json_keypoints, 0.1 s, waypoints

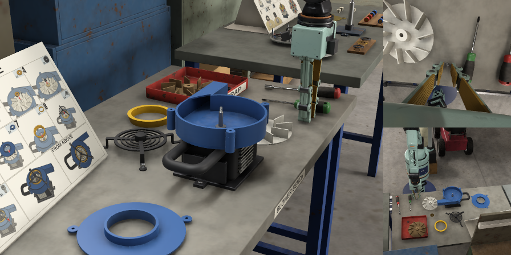R 464 -316 26, 0 0 -100, -52 -86 0, 26. Base. Camera 817 1106 603, -3 -92 -40, -100 3 0
{"arm": {"points": [464.5, -316.6, 146.4, 476.3, -296.6, 26.5, 452.3, -336.2, 26.4]}, "base": [0.0, 0.0, 0.000]}

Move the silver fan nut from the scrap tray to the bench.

{"arm": {"points": [464.2, -316.6, 146.6, 476.0, -296.6, 26.7, 452.0, -336.2, 26.6]}, "base": [0.2, -0.3, 0.000]}
